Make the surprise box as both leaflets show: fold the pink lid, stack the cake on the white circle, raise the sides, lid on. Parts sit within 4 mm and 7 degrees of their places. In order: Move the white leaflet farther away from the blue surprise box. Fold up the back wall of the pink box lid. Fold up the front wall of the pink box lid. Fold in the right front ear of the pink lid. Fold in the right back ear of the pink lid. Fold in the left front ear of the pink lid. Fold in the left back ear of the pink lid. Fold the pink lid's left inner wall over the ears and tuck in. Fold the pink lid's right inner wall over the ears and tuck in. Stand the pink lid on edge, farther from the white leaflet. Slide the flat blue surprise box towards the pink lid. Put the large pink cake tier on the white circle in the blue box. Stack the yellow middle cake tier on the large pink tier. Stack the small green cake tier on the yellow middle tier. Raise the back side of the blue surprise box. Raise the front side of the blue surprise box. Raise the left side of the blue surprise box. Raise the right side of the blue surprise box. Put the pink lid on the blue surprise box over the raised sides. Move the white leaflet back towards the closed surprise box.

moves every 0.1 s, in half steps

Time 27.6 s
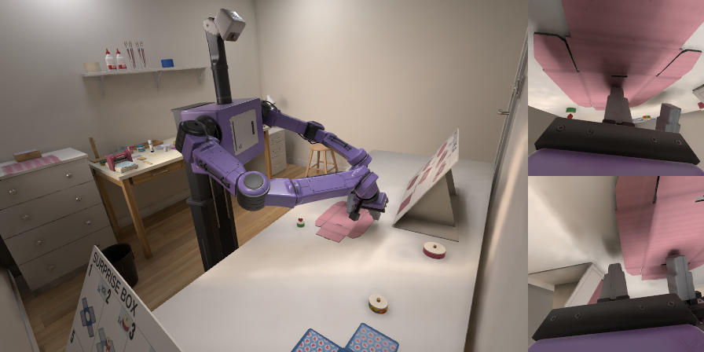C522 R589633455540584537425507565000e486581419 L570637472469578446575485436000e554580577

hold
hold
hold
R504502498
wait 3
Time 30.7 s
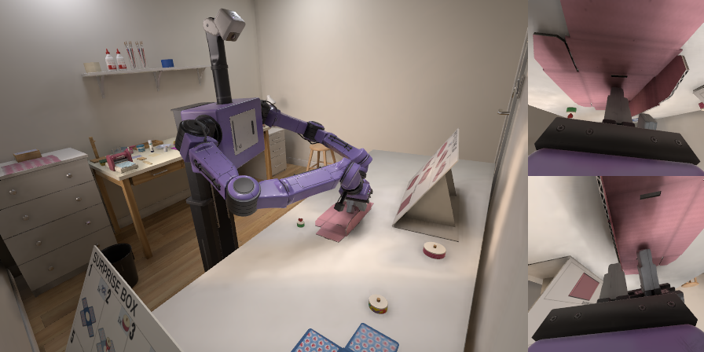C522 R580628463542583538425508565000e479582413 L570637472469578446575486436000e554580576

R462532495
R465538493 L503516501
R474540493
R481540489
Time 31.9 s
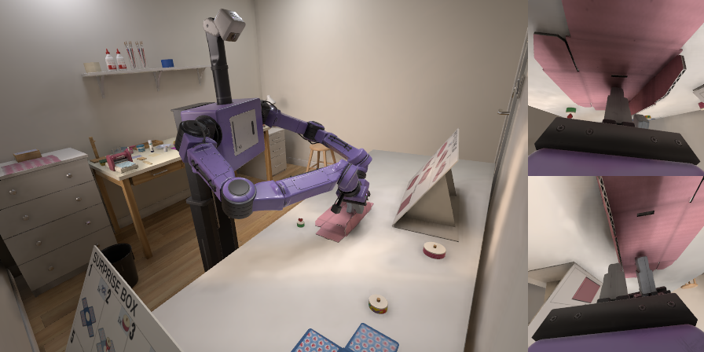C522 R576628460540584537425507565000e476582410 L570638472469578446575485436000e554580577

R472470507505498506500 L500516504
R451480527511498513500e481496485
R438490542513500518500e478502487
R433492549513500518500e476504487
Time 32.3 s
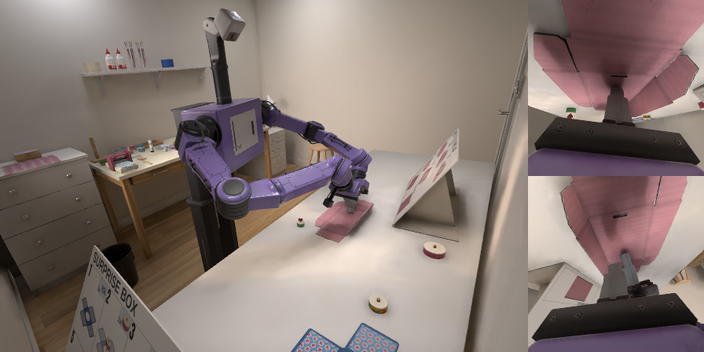C522 R568624464535584542424499565000e473580407 L570637472469578446575485436000e554580577

R424498558511500513500e472506485 L499514503507500505500e497506486
R417506571e468510485 L501512502514500511500e500502473
R418520581e471516492 L501512502521502519500
R429530587e484522504 L501512502523502524500
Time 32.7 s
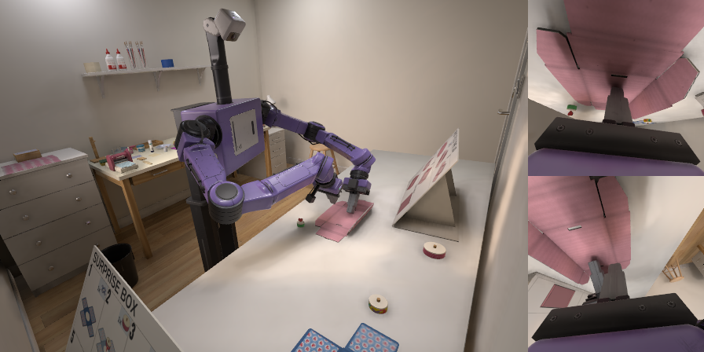C522 R556625474531584545424494565000e468581405 L571638472465579450576493435000e555579574

R454546583e501530520 L503514501524500526500
R480554577e515534530 L502516499523500524500
R496544551e515526526 L502516499517500516500
R502524526 L502516499511500508500
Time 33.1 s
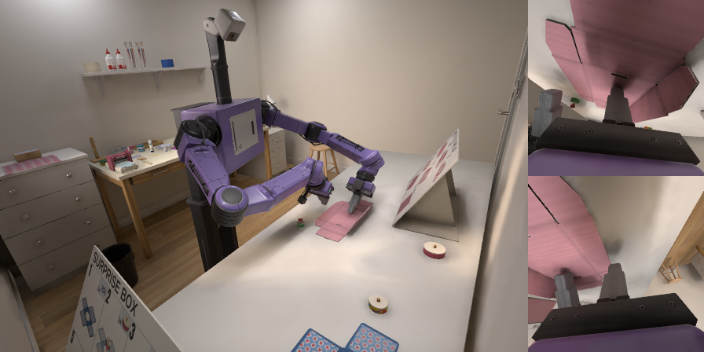C522 R550633488531584545424493565000e469586409 L571637472452578460575513435000e555578564

hold
hold
hold
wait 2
R504502496
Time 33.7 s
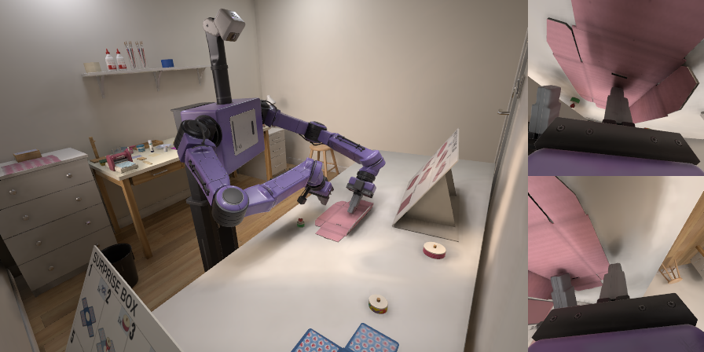C522 R550633489531584545424493565000e470587409 L571638472452579461575514435000e555578563

R504504496
hold
hold
hold
R503518501
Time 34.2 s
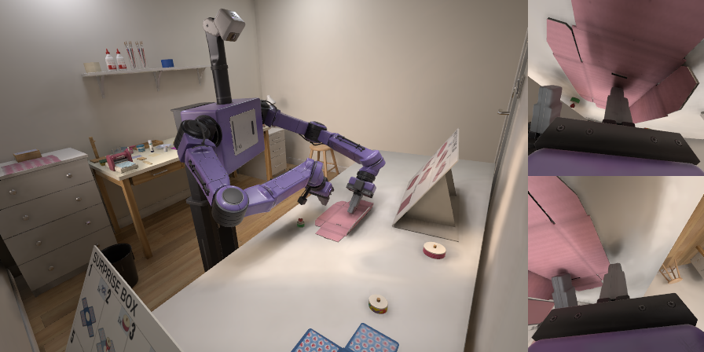C522 R550633488531584545424493565000e470587409 L571638472452579461575514435000e555577563

R504532504
R504536504 L500514500
R505526502
R507516496
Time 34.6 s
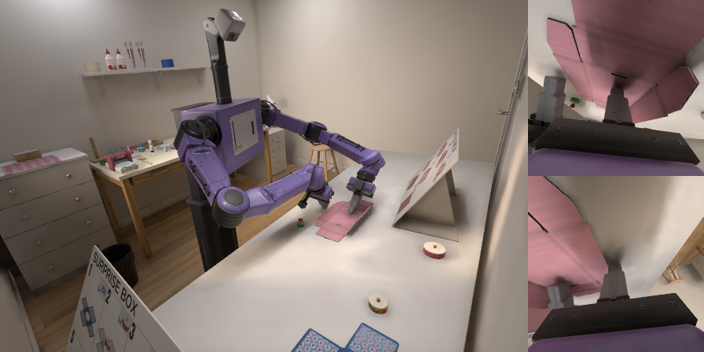C522 R551638489531584545424493565000e470588411 L571638472452579461575514435000e555577563

R508508494
R510504493 L498514501
R513504489
R513500491e500504504 L497514504
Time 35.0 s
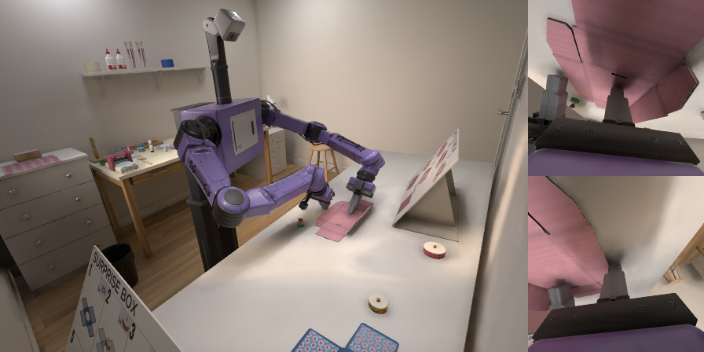C522 R551639489531584546424493565000e470588411 L571638472452579461575513435000e555577564

R512498492
R512492492 L496514504
R513486489
R514480488
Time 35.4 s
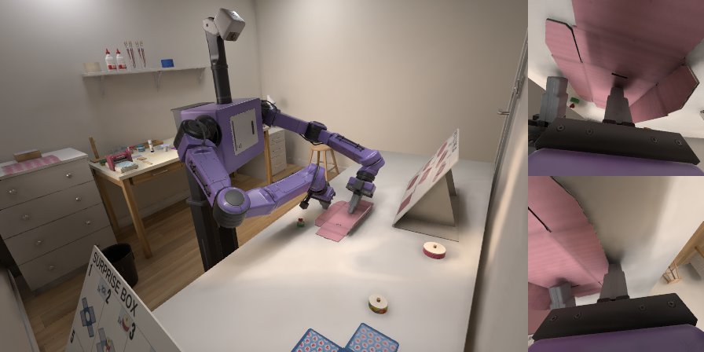C522 R552638488530584546424492564000e470589411 L571637472453579460575513435000e555577564

R516478487
R519474484
R521472483
R525472479
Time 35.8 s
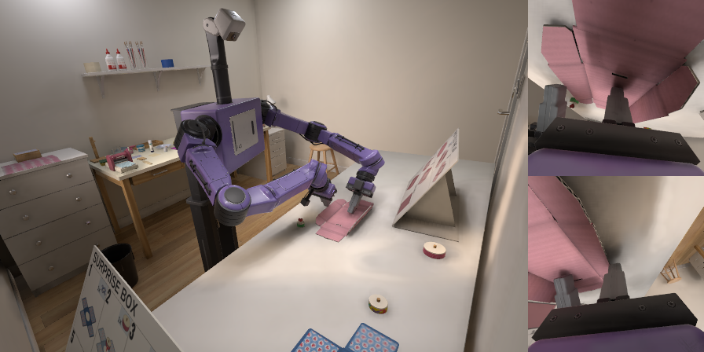C522 R553634487529584546424491564000e471586410 L571637472453579460575512436000e555577564

R529476477
R530482471e506492499
R531490469e504496500
R530500462e499498498
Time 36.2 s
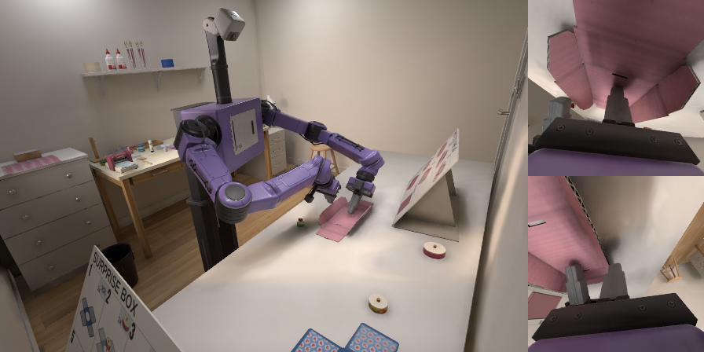C522 R556629484530583546424492564000e472584410 L571637472453579460575512436000e555577564

R525508456e496498496
R520516454e493500495 L497514504
R514516457e490502494
R512520461
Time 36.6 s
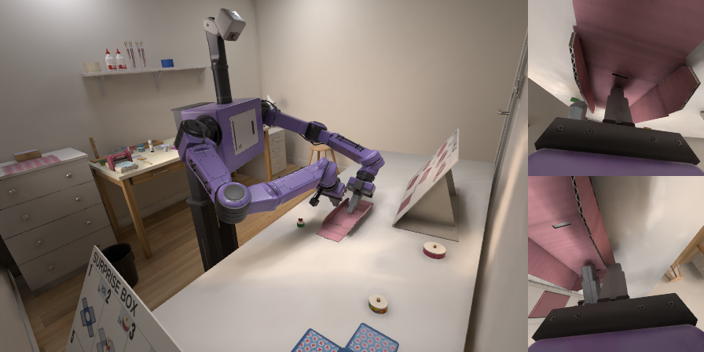C522 R560631478531583546424492564000e472584409 L571638472453579460575513436000e555577564

R512522465 L499514503
R513524471
R512524479
R509520482
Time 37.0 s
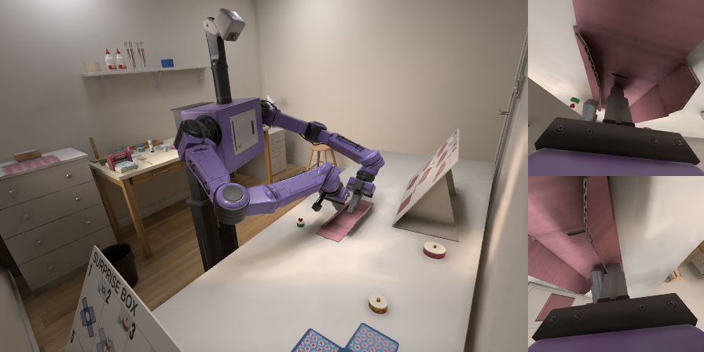C522 R561633475531583547424492564000e471585409 L571637472453579460575513435000e555577564

R506516486
R498504492
R490490498 L500514500
R482478504
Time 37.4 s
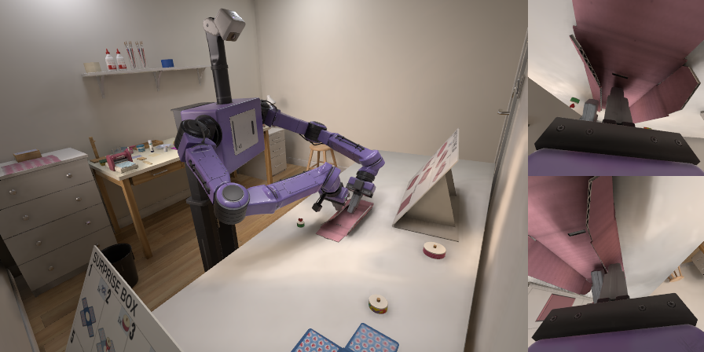C522 R561633475531583547424492564000e471585409 L571637472453578460575513435000e555577564

R476470510e492490488
R479464504e491488487
R485464492498500501500e490486485
R479474472490500503500e486480480
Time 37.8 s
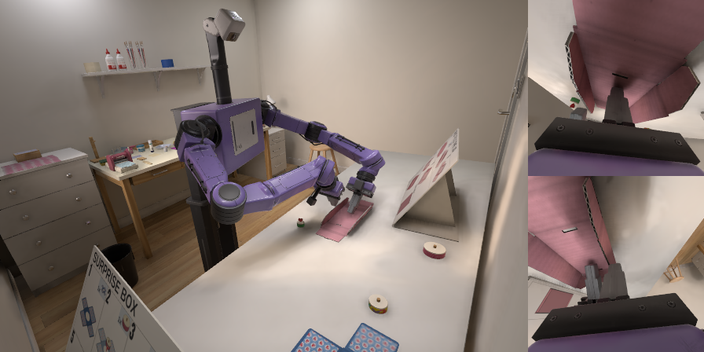C522 R557628476531584545424493565000e469582406 L571638472452579461575514435000e555577564

R465488462482500504500
R455498455477500507500
R450504453475498508500
R437516455472498516500e480476479 L502514499
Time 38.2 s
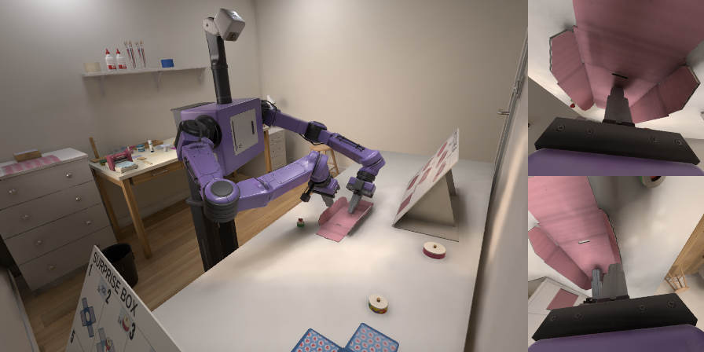C522 R550625469529589535424499565000e466578402 L571638472452579461575514435000e555577563

R428524460470498521500e486482485
R443522475476500519500
R470514486
hold
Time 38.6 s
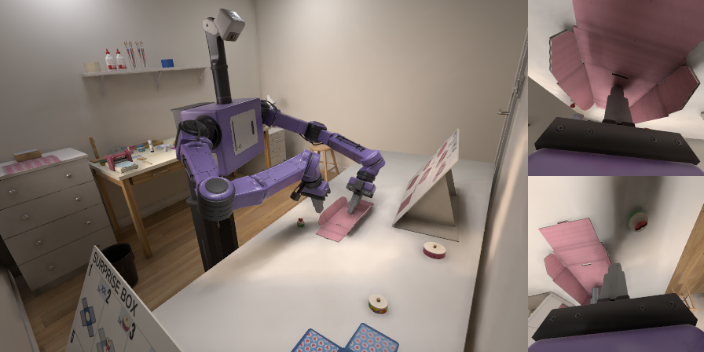C522 R540628464520595522424501565000e464576400 L571638472452579461575514435000e555577563

hold
R502502499
R500504500499500503500
R486520498492500511500
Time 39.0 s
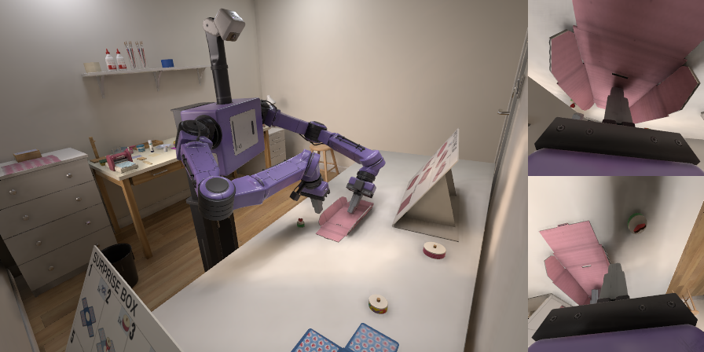C522 R539629464519596521424500565000e464575400 L571638472452579461575514435000e555577563

R473536496482500518500
R477548494483500515500
R494546492
R513532487
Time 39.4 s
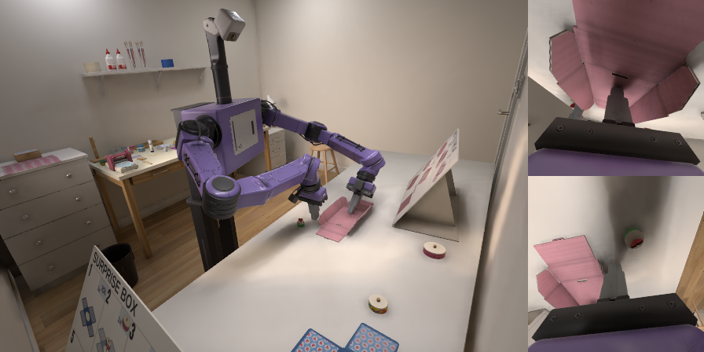C522 R536636463512598513424500565000e466576401 L571638472452579461575514435000e555577563

R526518480e506510508
R531506473e504506504
R531502469e504502503
R537504471e512498505
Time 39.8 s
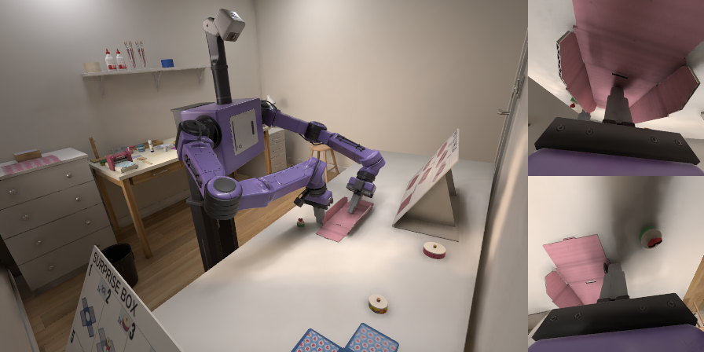C522 R541637459511598513424500565000e467577402 L571638472452579461575514435000e555577563

R544502476e521500512
R553502489e532502520
R555500504e539504525
R553500516e541502529
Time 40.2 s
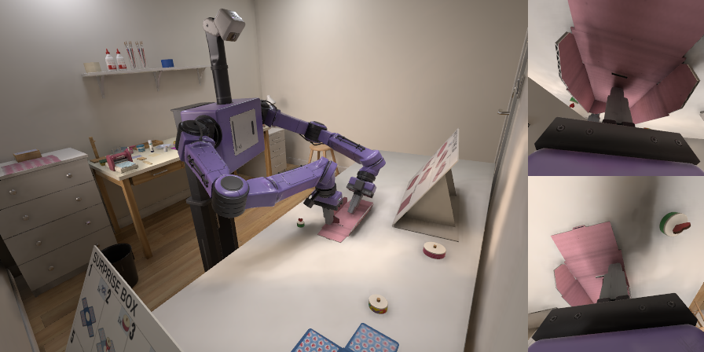C522 R549637458511598513424500565000e472577405 L571637472452579461575514435000e555577563

R547502523e539504530
R535502534e534504528
R520502539e527504522
R506502539e520504517
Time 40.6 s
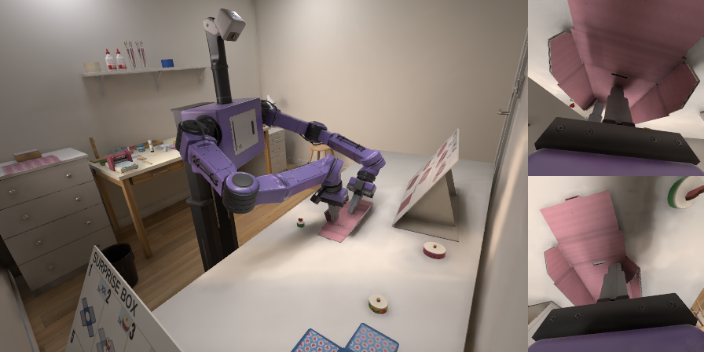C522 R554637463511598513424500565000e478577409 L571638472452579461575514435000e555577563

R497502530500500500500e512502510
R498502496e496500497
R497500463e484498486
R482500446e465496470
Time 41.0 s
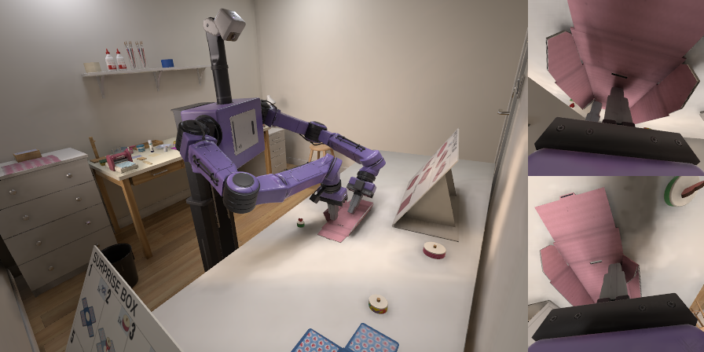C522 R554637464511598513424500565000e478577410 L571638472452579461575513435000e555577563

R464502446e453496463
R464502446e454494465
R478500437e458492470
R489500429e465490475
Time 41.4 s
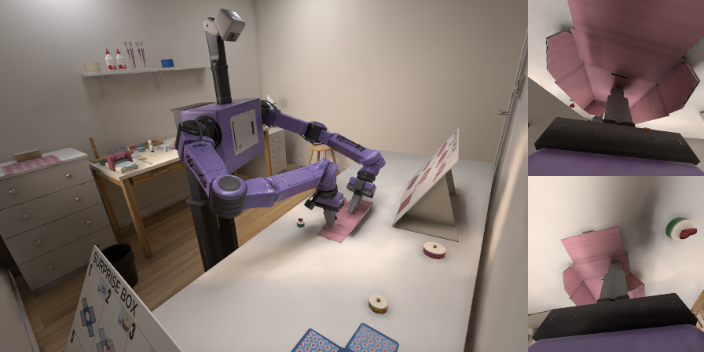C522 R548637453512598513424500565000e471576404 L571638472452579461575513435000e555577563

R500500424498500501500e470490479
R522500411493500495500e479492486
R548500400489500487500e492494493
R575502404486500485500e512498505
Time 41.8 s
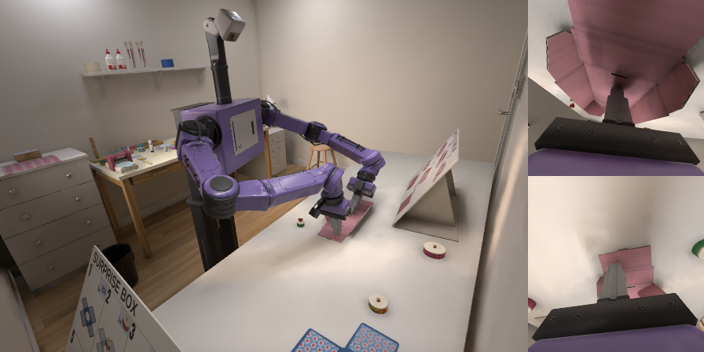C522 R552637437516598509424506565000e466575401 L571638472452579461575513435000e555577563

R592502425486500485500e532502520
R588504474489500487500
R571504521
R535504547499500498500
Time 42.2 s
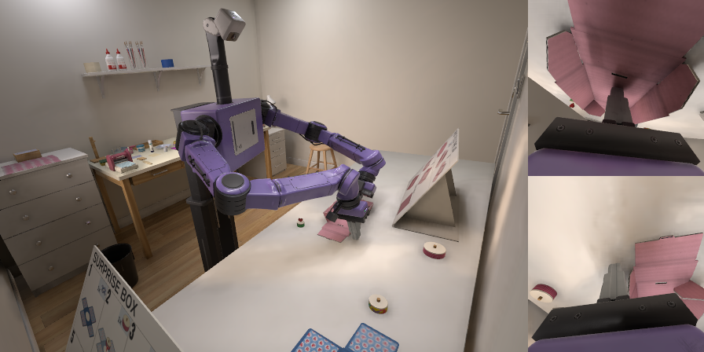C522 R565637434521598504425514564000e473575405 L571638472452579461575514435000e555577563

R505502551504500503500
R481502538505500506500e499506503
R470502530505500506500
R470502533506500508500
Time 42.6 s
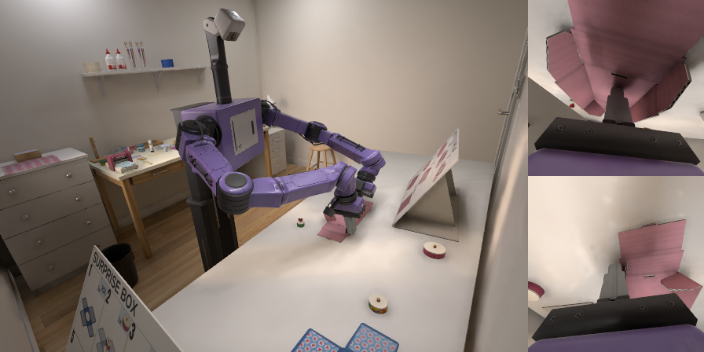C522 R562637440519598507424510565000e475576406 L571638472452579461575514435000e555577563

R473502540506500508500
R484502548506500508500
R497502553505500506500
R508502552e524508521
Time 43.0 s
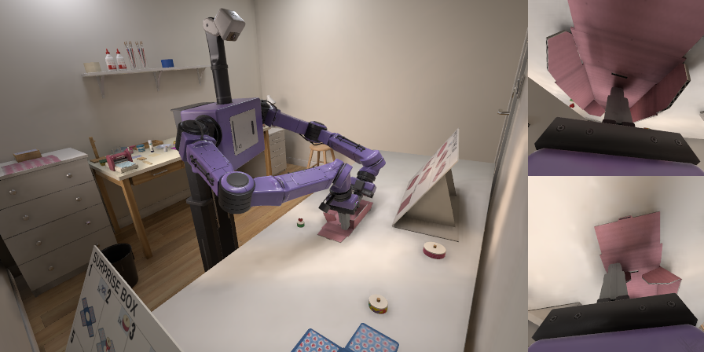C522 R560637448515598510424505565000e476576407 L571638472452579461575514435000e555577563

R519502547e529508526
R529502537e530508530
R539500525499500498500
R543500510
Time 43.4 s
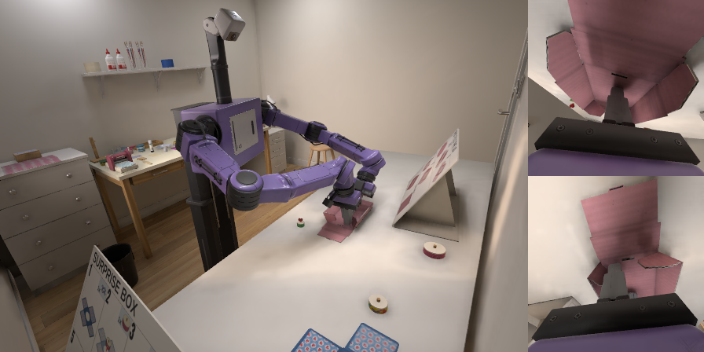C522 R565637454515598510424505565000e481577412 L571638472452579461575514435000e555577563

R534502501498500496500
R500502496500500500500
R465502488504500503500
R454502470e457502463
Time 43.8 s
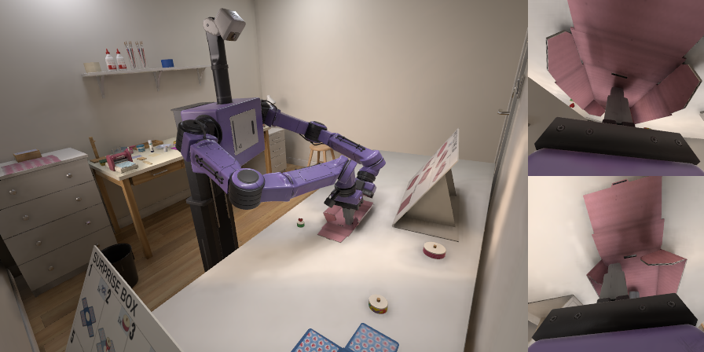C522 R564637454515598510424505565000e482576412 L571638472452578461575514435000e555577563

R459500453502500499500e452504461
R475488459507500496500
R481472476513500494500
R487460491521500492500
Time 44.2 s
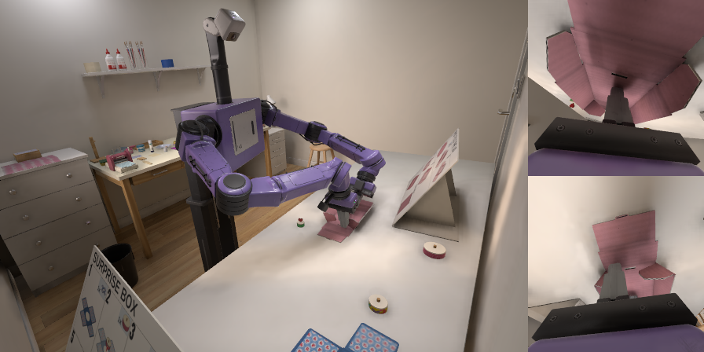C522 R559634448517597515424503565000e474576406 L571638472452579461575514435000e555577563

R487458497521500494500
R493472499515500495500
R497486499
hold
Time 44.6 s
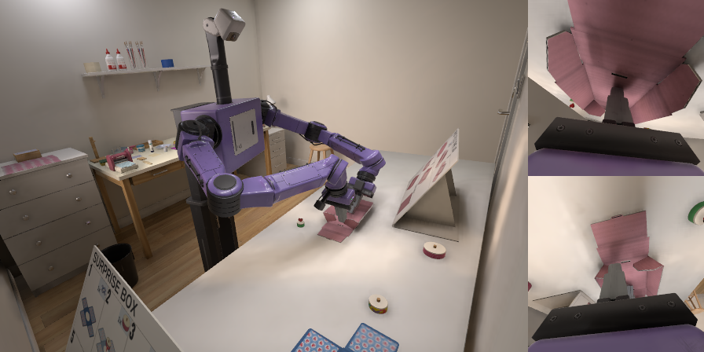C522 R557629448521595523425501566000e469575402 L571638472452579461575513435000e555577563

hold
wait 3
R500502500
hold
hold
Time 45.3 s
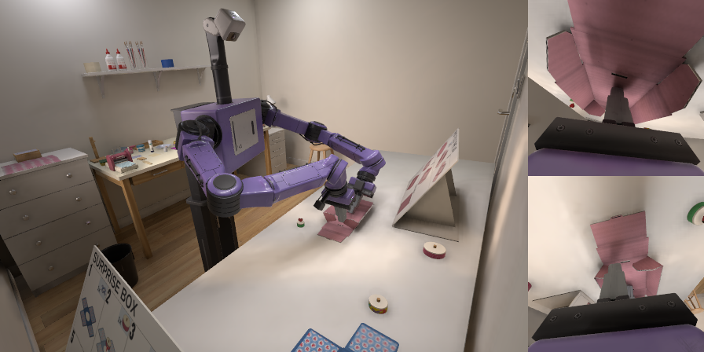C522 R557629448520595523425501566000e469575402 L571638472452579461575514435000e555577563

hold
R512486528513498491500e495512503 L499496503500500491500
R521476555524498481500e488522504 L497478504498500483500
R525482568522498473500e487528506 L497458504495500476500
R523502564512500470500e487532509 L496444509496502475500
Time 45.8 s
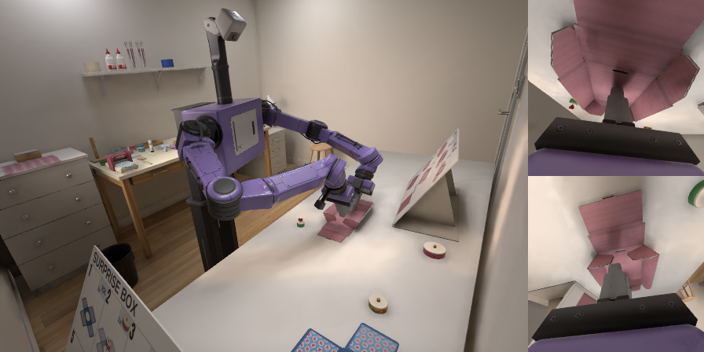C522 R560627454528591532424501565000e468577403 L571635472458582460576507435000e556576568

R522516558504500467500 L492442542506502472500
R521526552503500470500 L487448580521502471500
R517542534500498478500 L487470612530500471500e510448587
R507556519501498488500 L487494621535500471500e502458580
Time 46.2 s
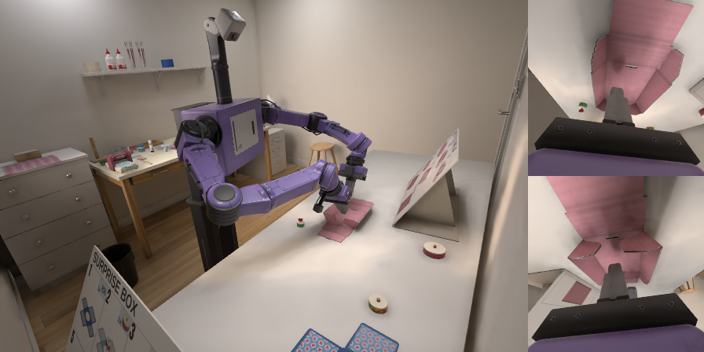C522 R563630463543584534425512565000e466583405 L569626483473591467576499435000e558567580

R501554506500500496500 L490516606535500471500e498474555
R498542501 L496522578534500474500
R498528496 L500518545524500481500
R500520496 L502510521
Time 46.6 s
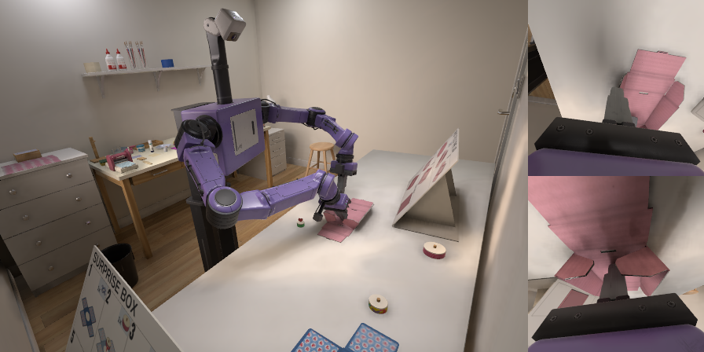C522 R563638464544583534425513565000e465586406 L568629498488598484576499435000e558563588

R500516496
hold
hold
hold
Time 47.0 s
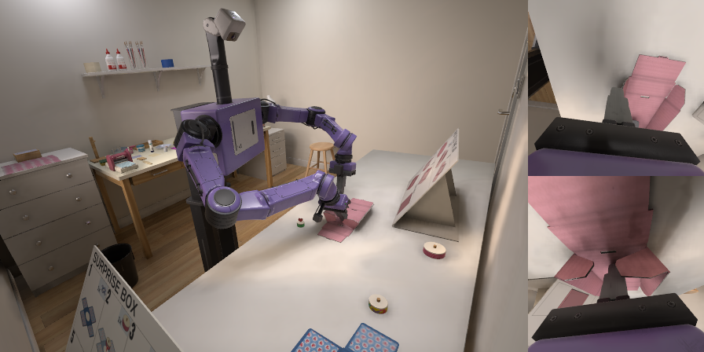C522 R563638464545583534425514565000e465586406 L568629499489598486576499435000e558563588

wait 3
L504504498
hold
L503504496501500502500
hold
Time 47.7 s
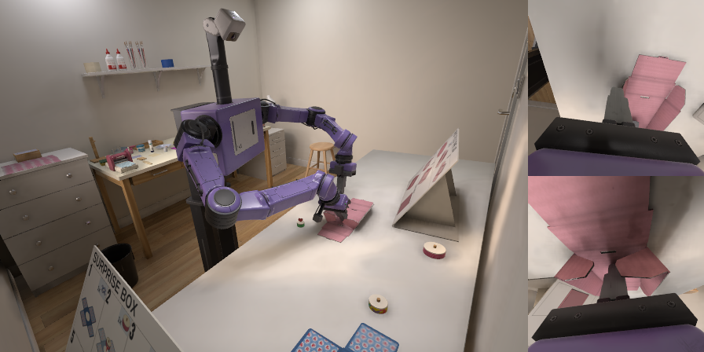C522 R563638464545583534425514565000e465586406 L568629499489598487576500435000e558563587

hold
hold
L492514511500498500500
L485530519500496500500
L487542518500494500500
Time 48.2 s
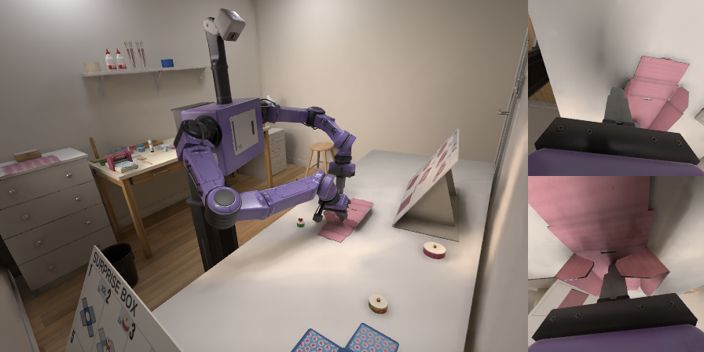C522 R563638464545582534425514565000e465586406 L567631500489598487577500436000e558564589

L498544505
L512532487
L524518477e503512474
L534506474e504510471
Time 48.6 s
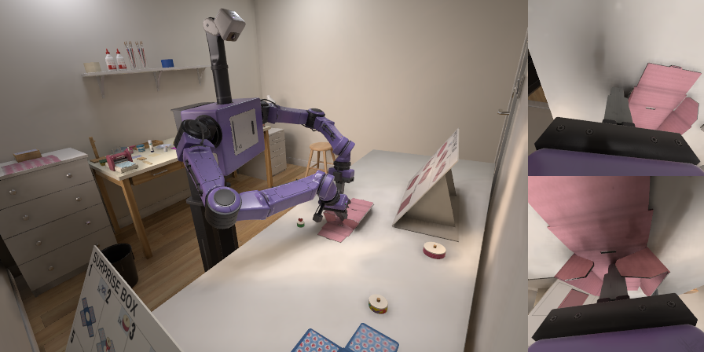C522 R563638464545583534425514565000e465586406 L567637499489598486578500437000e558566587

L537502475e504508471
L536500469e504506467
L530502461
L518502451
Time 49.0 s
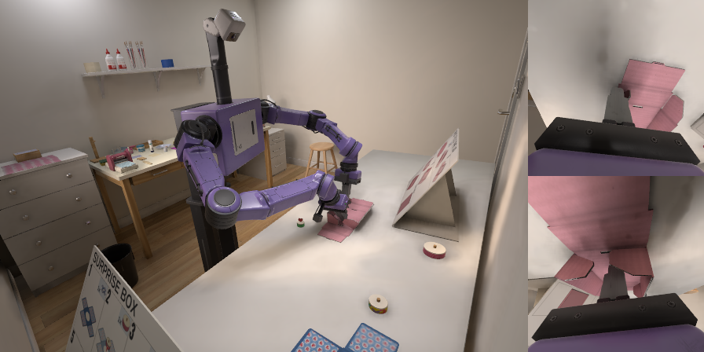C522 R563638464545583534425514565000e465586406 L573637495489598486578500437000e558567582

L507502447
L497500445
L488500450
L475500459
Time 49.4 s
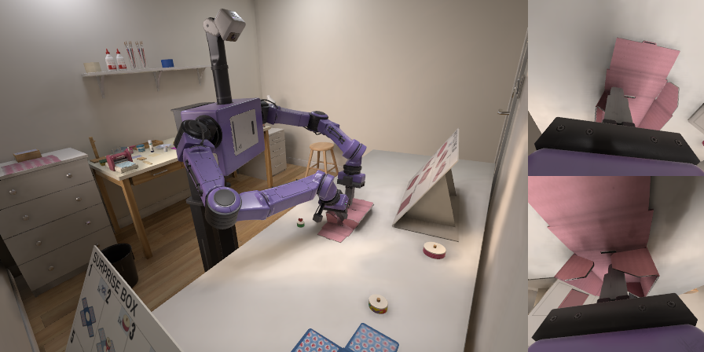C522 R563638464545583534425514565000e465586406 L573637486489598487578500437000e559567573

L465502470e498506483
L463502485e498506496
L471502496e498506505
L504502504
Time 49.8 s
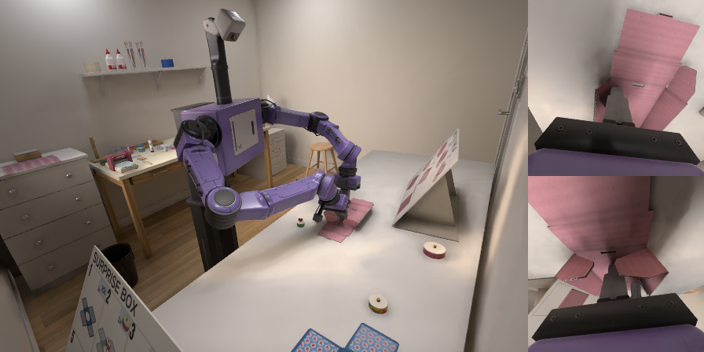C522 R563638464545583534425514565000e465586406 L567637483489599486578500437000e559568571

L537502511
L550502529
L545502545
L546500547e500498536
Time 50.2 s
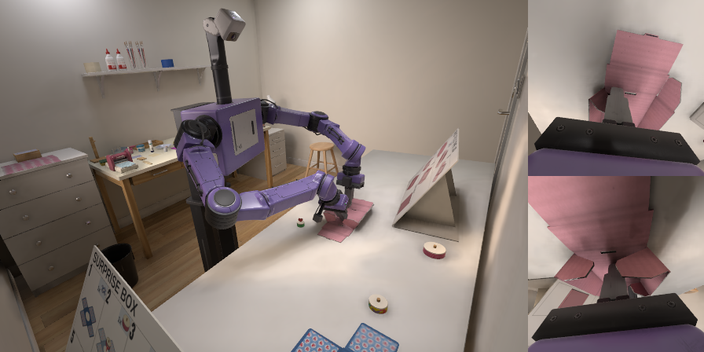C522 R563638464545582534425514565000e465586406 L573637487489598486578500437000e559567574

L557500534e499504516
L569500522
L578500513500500500500
L593498494495500494500
